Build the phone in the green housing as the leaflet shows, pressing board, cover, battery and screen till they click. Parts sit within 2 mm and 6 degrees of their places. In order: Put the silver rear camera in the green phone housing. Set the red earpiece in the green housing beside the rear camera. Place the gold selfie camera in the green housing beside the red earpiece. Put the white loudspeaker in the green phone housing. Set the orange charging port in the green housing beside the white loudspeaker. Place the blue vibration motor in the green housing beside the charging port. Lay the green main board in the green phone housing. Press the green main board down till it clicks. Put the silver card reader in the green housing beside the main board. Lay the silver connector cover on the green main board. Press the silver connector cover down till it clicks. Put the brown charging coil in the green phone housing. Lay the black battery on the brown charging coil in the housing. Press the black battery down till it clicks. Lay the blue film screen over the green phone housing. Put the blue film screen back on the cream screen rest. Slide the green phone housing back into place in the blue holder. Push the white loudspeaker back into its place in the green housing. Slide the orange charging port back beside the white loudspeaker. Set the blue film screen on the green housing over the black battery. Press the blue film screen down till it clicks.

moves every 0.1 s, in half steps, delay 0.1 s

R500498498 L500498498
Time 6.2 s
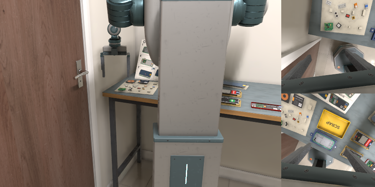C520 R568575617500600500600500498128e650496602 L470601606500600500600500497128e528472600

B498496500
B493487500
R502498496 L502498496 B487475500
B481464500
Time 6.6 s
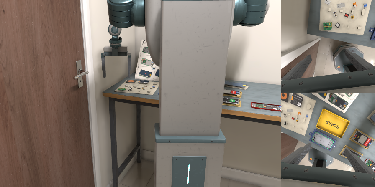C520 R570575616501600499600499497128e652496601 L473602605501600499600499497128e531472599

B476454500
B472448500
B471445500
B472447500
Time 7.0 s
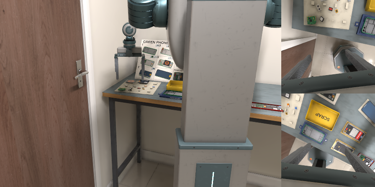C520 R591575604500600500600500497128e671495590 L494601593500600500600500497128e549472589

B474451500
B478459500
B483468500
B489479500
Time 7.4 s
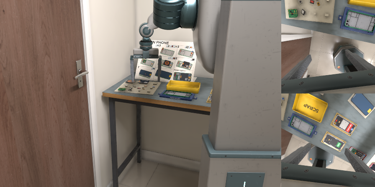C520 R610575594500600500600500497128e692496579 L512601583500600500600500497128e570472577

hold
B501499505
B504501514
B506501526
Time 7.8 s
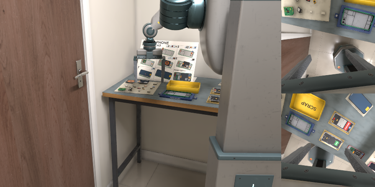C520 R613575592500600500600500498128e696496577 L516601579500600500600500498128e574472575

B508501536
B510500545
B512500553
B514501561
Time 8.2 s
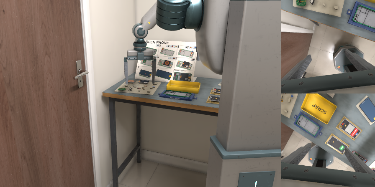C520 R598575596500600500599500510128e684496590 L503601573500600500599500510128e563472575

B516501567
B517501573
B517502577
B518502579
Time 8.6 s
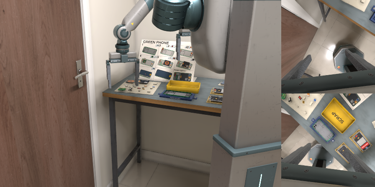C520 R569575602500600500595500530128e657496612 L481601559500600499595500530128e541472573

B518502580
B518502581
B518502579
B518502575
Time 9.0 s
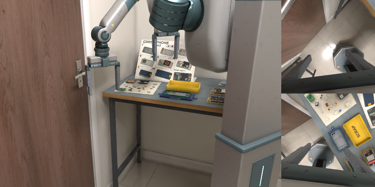C520 R536575599500600500585500552128e618496630 L460601537500600500585500552128e515472565

B517502571
B515501566
B513501559
B511501550
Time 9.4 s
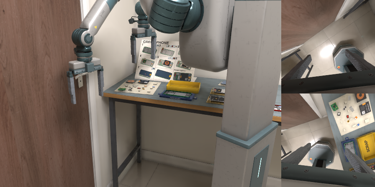C520 R507575591500600500572500569128e580496638 L446602514500600500573500569128e493472553

B509501541
B507500532
B505500522
B503500511
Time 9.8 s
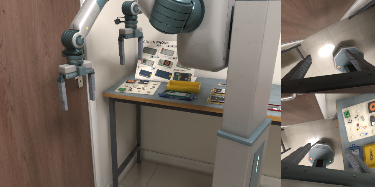C520 R494575584500600500565500576128e558495639 L441601502500600500565500576128e482472543

hold
hold
hold
hold
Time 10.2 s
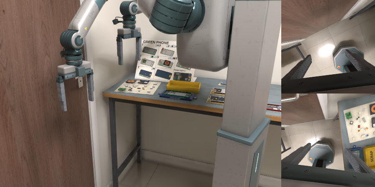C520 R492575583500600500563500577128e554496639 L441601499500600500563500577128e481472542

hold
R500498498 L500498498
R502488498e498492500 L502488498e498492500
R502472498e498476500 L502472498e498476500
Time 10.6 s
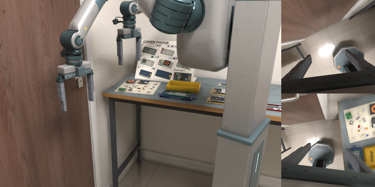C520 R492575583500600500563500577128e554496639 L441601500500600500563500577128e481472542

R502452498e498458500 L502452498e500458500
R502436498e500446500 L502438498e502444500
R502428496e500440500 L502430498e504438500
R502432498e500440500 L502434498e502440500
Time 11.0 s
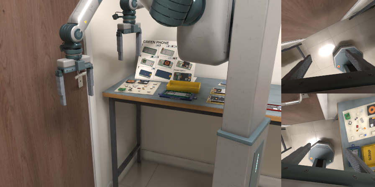C520 R492568583500600500563500577128e554490639 L441594500500600500563500577128e481466542

R502438498e498444498 L502440498e500444500
R502444498e498448500 L502444498e498448500
R500454498e496452500 L500454498e494454500
R500468498e496466500 L500468498e492470501
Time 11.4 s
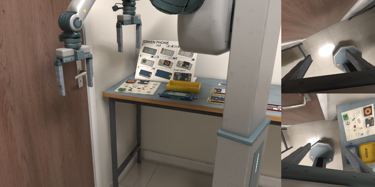C520 R492558583500600500563500577128e554480639 L441584500500600500563500577128e482456542

hold
hold
hold
R502498498
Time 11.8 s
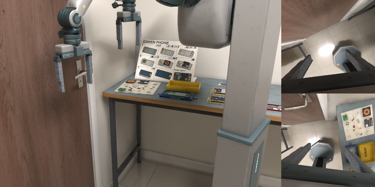C520 R492555583500600500563500577128e554476639 L441581500500600500563500577128e481452542

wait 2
R500506530500506500460
R498520566500512500460
R498554598500520500460
R497586612500528500460
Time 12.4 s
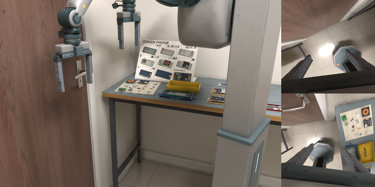C520 R491556585500600500564500577107e556477641 L441581500500600500563500577128e481452542

R497614614500532500460
R497628612502536500465
R499634606502536502500e529578510
R499636604502538502500e520574505
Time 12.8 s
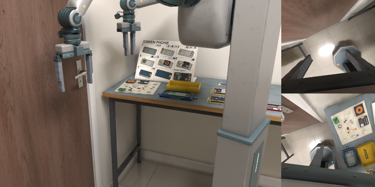C520 R490569603501600499575500566032e564487645 L441581500500600500563500577128e481452542

R499636604502538502500
R497638606502538502500 L502500496
R497636606502536502500
R497632606502534502500
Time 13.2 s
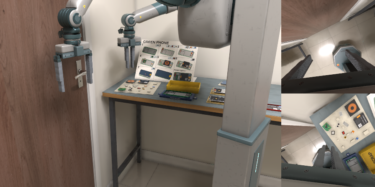C520 R490594622501600499588500547020e567499645 L441581500500600500563500577128e481452542

R497618604502530502500
R496602596502522502500
R497584578502514502500
R498568554
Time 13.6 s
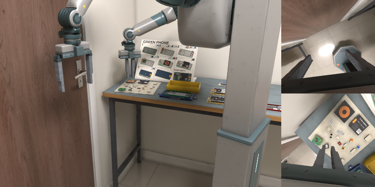C520 R489614640500600499595500531020e566511643 L441581500500600500563500577128e481452542

R498544528502504502500
hold
hold
R500498498502500500500
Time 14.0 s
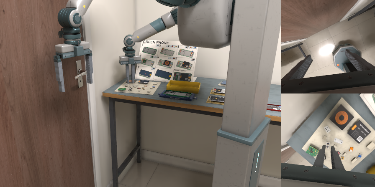C520 R489624647500600499596500528020e565517640 L441581500500600500563500577128e481452542

R500498498
hold
hold
R498510498
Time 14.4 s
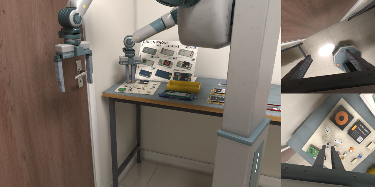C520 R489624647500600500596500528020e564517640 L441581500500600500563500577128e481452542

R498522500
R498532498
R498534498
R500528498
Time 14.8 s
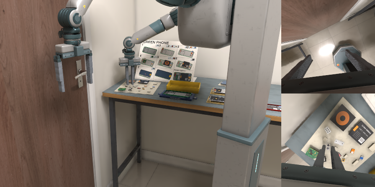C520 R488627647500600500596500528020e563519639 L441581500500600500563500577128e481452542

R500518498
R500508498
hold
R502500496
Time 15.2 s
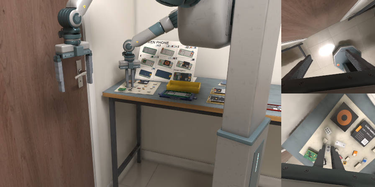C520 R488631648500600500596500528020e562521638 L441581500500600500563500577128e481452542

hold
R502498498500500500490
R502498498
hold
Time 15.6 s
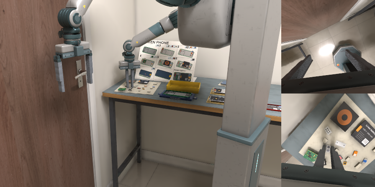C520 R488631647500600500596500528014e562522638 L441581500500600500563500577128e481452542

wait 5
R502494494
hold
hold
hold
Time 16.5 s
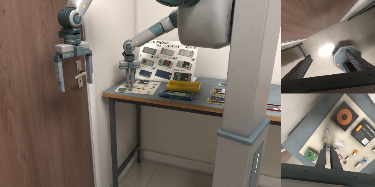C520 R488631647500600500596500528014e562521638 L441581500500600500563500577128e481452542

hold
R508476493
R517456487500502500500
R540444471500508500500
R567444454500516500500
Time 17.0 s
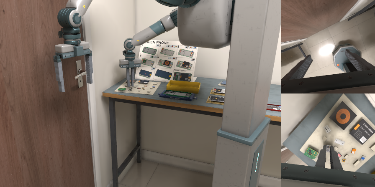C520 R489629646500600500596500528014e564520639 L441581500500600500563500577128e481452542

R598456432500530500500e587462540
R621470418500544500500e599470538
R634482407498554500500
R640492403498560498500
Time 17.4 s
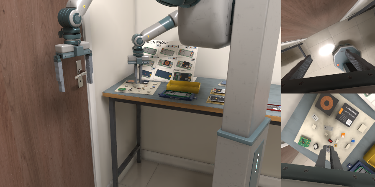C520 R505621636499600501599501510014e577513646 L441581500500600500563500577128e481452542

R640496403498562498500
R640500403498560498500
R630504407498552498500
R619508416498540500500
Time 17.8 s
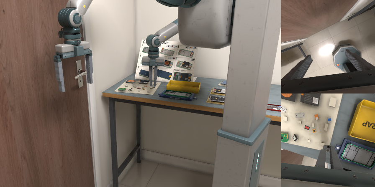C520 R524621623500600501598500481014e595513649 L441581500500600500563500577128e481452542

R590520436500526500500e554516496
R563530454500514500500e532518494
R534526474
hold
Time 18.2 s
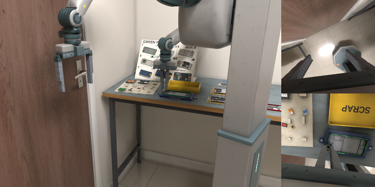C520 R541624612500600500593501464014e606516649 L441581500500600500563500577128e481452542

R506504494500502498500
hold
hold
R500498498500500500500
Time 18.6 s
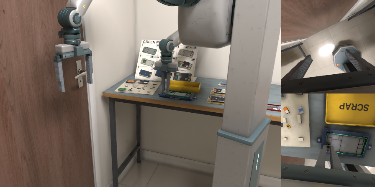C520 R542625611500600500593500462014e607517648 L441581500500600500563500577128e480452542

R500500500
R502506500
R502508500
R502508500
R502506498
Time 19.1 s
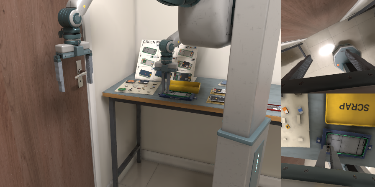C520 R543626611500600500593500462014e607518648 L441581500500600500563500577128e481452542

hold
hold
R500498498
hold
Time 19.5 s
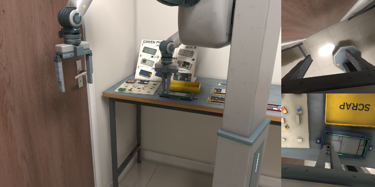C520 R543627612500600500593500463014e607518648 L441581500500600500563500577128e481452542

hold
hold
R500498498500500500510
R500498498500500500507
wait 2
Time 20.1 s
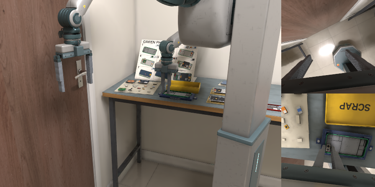C520 R543627612500600500593500463021e607518648 L441581500500600500563500577128e481452542

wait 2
R494478502500502500500
R483462511500508500500
R460456531502528500500
R439464546502552500500
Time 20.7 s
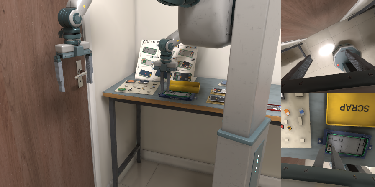C520 R541624613500600500592500460021e607517649 L441581500500600500563500577128e481452542

R426476557500576500500
R426486557500590500500
R431492553500598500500e460510497
R435496550502602500500e460514495
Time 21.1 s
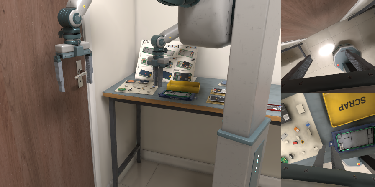C520 R530621622501600500569499427021e602516649 L441581500500600500563500577128e481452542

R437496548502602502500e460512495
R439496548502602502500 L502498496
R437498548502602500500
R435500550500602500500
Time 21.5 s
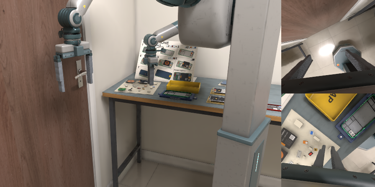C520 R520620630500600500519500402021e596518648 L441581500500600500563500577128e481452542

R425506555500596500500
R422514559502588500500
R431526553502562502500
R448534539502538502500
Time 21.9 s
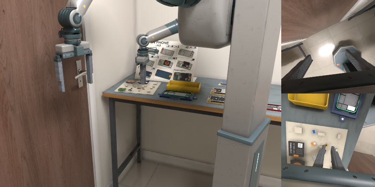C520 R508622639501600499467499406021e588522645 L441581500500600500563500577128e481452542

R471528522
hold
R496504502
hold
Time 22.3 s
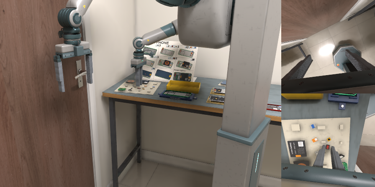C520 R503626643500600499456499410021e582525643 L441581500500600500563500577128e481452542

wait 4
R500496498
hold
R498496498
hold
hold
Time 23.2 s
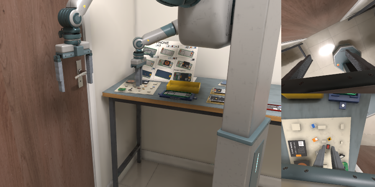C520 R503627644500600500456500410021e581526643 L441581500500600500563500577128e481452542

hold
hold
R502512496
R502526498
R502530498
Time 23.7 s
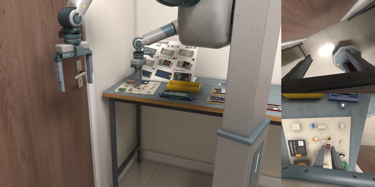C520 R502627644500600500456500410021e581526643 L441581500500600500563500577128e481452542

R502522498
hold
R502504496
hold
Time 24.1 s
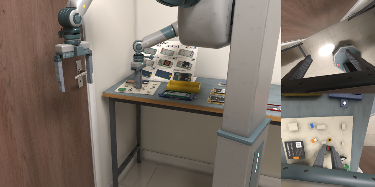C520 R502631644500600500456500410021e580528642 L441581500500600500563500577128e481452542

R500498496500500500490
hold
hold
hold
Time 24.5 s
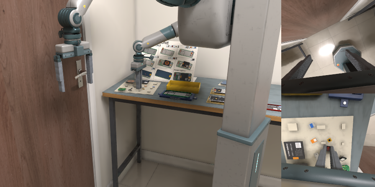C520 R503631643500600500456500410014e580528641 L441581500500600500563500577128e481452542

hold
R500498498500500500496
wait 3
R508476493502498500500
R519454487502492500500
R542440473500474500500
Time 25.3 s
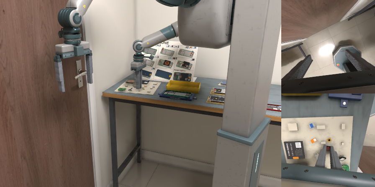C520 R503630643500600500457500410014e580528642 L441581500500600500563500577128e481452542

R565442458500452500500e556460526
R579456451500428500500e564460526
R581470449500412498500
R577484449498402498500
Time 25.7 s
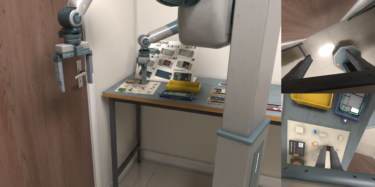C520 R513622638500600501483501401014e589522646 L441581500500600500563500577128e481452542

R569490451498398498500
R567496456498396498500
R567498456500396498500
R569498455500396500500
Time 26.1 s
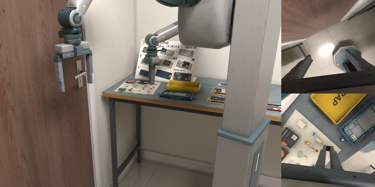C520 R524621631500600500538500408014e598518648 L441581500500600500563500577128e481452542

R571500453500398500500e538480506
R579506447498402500500
R585512444500410498500
R575526449500436498500
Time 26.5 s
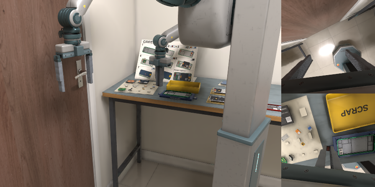C520 R536621623500600500582500443014e606515649 L441581500500600500563500577128e481452542

R558534460500462498500
R534530476
R517518487498494500500
hold
